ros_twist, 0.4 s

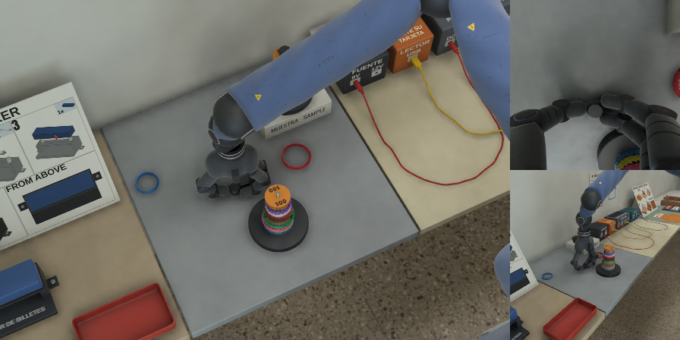R 756 69 7, 0 1 -100, -43 -90 -1, 20, tips 0 -24 159, 15 18 161, -15 18 161. Base. Camera 46 493 1584, 40 -27 -88, -61 -79 -3

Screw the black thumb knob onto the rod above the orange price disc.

twist: {linear: {x: 0.001, y: 0.000, z: 0.005}, angular: {x: 0.00, y: 0.00, z: 0.09}}
gripper: {position: 0.002}
thumb: {thumb_x: 0.000, thumb_y: 0.016, thumb_z: -0.008}
index: {index_x: 0.000, index_y: -0.014, index_z: -0.006}
middle: {middle_x: 0.000, middle_y: -0.012, middle_z: -0.005}
cmd_vel: {linear: {x: 0.000, y: 0.000}, angular: {z: 0.000}}
